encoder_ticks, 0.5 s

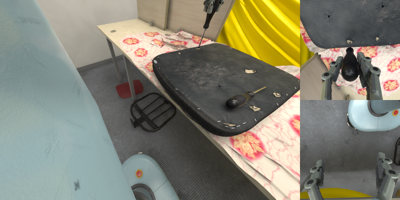R joints -24 0 133 0 -105 0, 216 -242 718, 0 0 -100, 0 100 0, 104. L joints 76 15 34 4 -106 59, 671 400 982, 3 1 -100, -95 31 -3, 32. Torso joints 409. Camera 116 63 1078, 35 52 -78, 83 -55 0
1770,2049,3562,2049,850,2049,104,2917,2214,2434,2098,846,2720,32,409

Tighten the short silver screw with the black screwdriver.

1771,2048,3561,2048,849,2048,104,2919,2213,2424,2097,853,2503,23,408
